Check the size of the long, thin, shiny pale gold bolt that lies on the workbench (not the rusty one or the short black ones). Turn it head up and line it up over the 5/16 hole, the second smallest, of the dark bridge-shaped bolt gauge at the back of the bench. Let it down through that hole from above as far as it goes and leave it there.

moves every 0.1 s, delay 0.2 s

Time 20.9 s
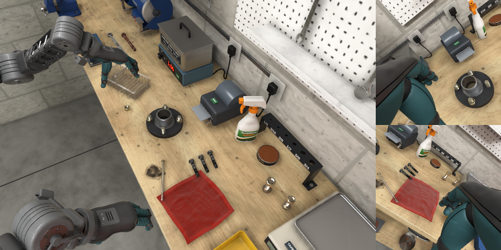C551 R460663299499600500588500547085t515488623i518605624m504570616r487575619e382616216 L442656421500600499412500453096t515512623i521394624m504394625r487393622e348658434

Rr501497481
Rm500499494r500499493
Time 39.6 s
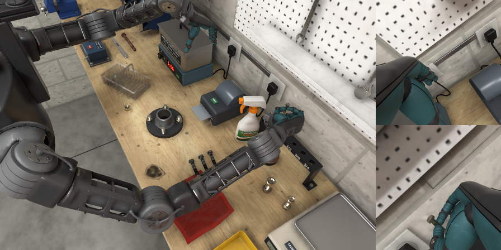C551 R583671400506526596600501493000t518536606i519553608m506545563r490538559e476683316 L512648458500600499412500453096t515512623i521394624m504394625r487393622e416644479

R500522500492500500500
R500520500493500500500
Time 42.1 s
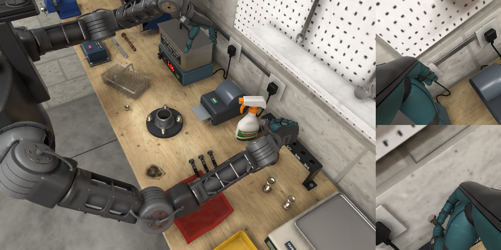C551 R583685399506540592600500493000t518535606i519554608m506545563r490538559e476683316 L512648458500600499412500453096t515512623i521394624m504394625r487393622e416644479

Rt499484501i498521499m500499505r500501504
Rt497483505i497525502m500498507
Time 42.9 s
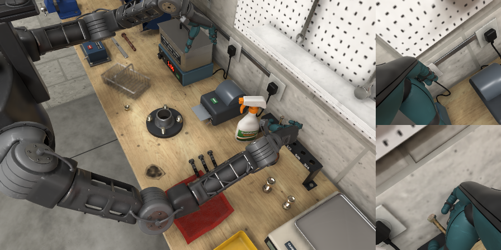C551 R582686399506540592600500493033t516513610i515580611m506543574r490540566e475683316 L512648458500600499412500453096t515512623i521394624m504394625r487393622e416644479

R500497494
R499492490
R496486483
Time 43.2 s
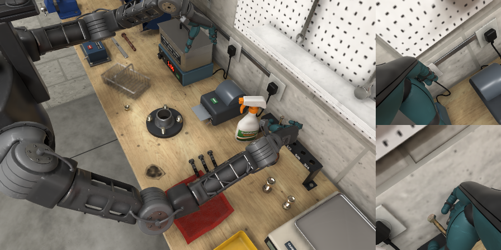C551 R582685399506540592600500494033t516513610i515580611m506543574r490540566e475683315 L512648458500600499412500453096t515512623i521394624m504394625r487393622e416644479

R493479475
R490473470
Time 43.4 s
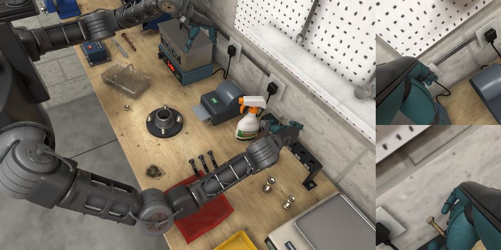C551 R582683397506540592600500493033t516513610i515580611m506543574r490540566e475683313 L512648458500600499412500453096t515512623i521394624m504394625r487393622e416644479

R488469468
R487470472
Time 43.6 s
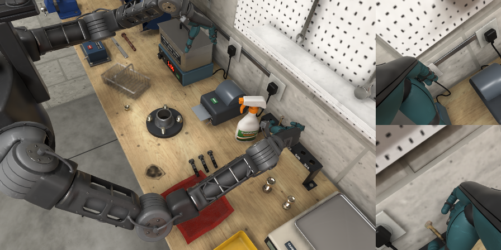C551 R580679391506540592600500493033t516513610i515580611m506543574r490540566e474684307 L512648458500600499412500453096t515512623i521394624m504394625r487393622e416644479

R488472476
R490477482
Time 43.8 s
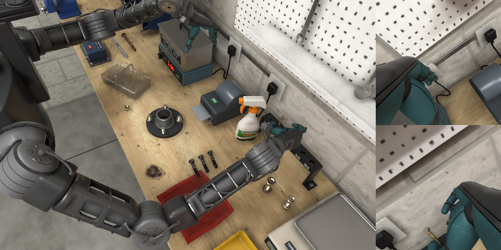C551 R578673385506540592600500493033t516513610i515580611m506543574r490540566e473683302 L512648458500600499412500453096t515512623i521394624m504394625r487393622e416644479

R492483487
R495491493
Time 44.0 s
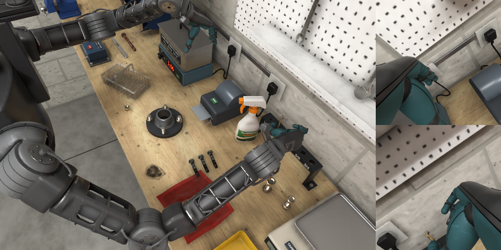C551 R575667381506540591600500493033t516513610i515580611m506543574r490540566e472682298 L512648458500600499412500453096t515512623i521394624m504394625r487393622e416644479

hold
hold
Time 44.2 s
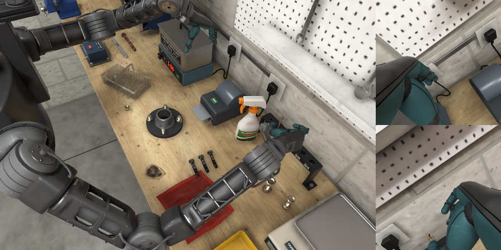C551 R574665378506540591600500493033t516513610i515580611m506543574r490540566e472682296 L512648458500600499412500453096t515512623i521394624m504394625r487393622e416644479

hold
hold
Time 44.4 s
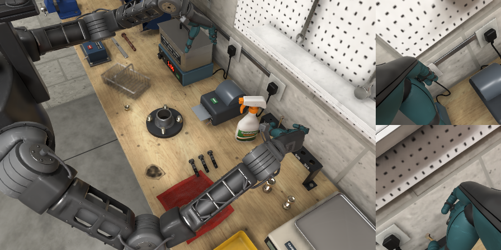C551 R573664378506540591600500493033t516513610i515580611m506543574r490540566e472682296 L512648458500600499412500453096t515512623i521394624m504394625r487393622e416644479

hold
hold
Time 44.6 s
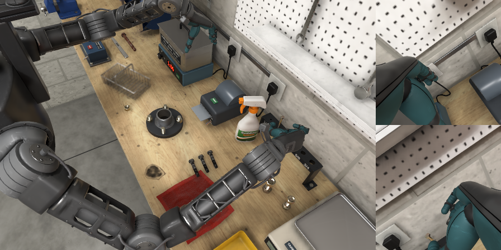C551 R574664378506540592600500494033t516513610i515580611m506543574r490540566e472682296 L512648458500600499412500453096t515512623i521394624m504394625r487393622e416644479

hold
hold
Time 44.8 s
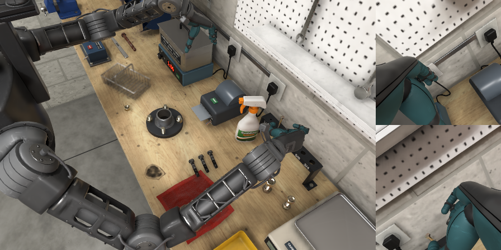C551 R574664378506540592600500494033t516513610i515580611m506543574r490540566e472682296 L512648458500600499412500453096t515512623i521394624m504394625r487393622e416644479

hold
hold
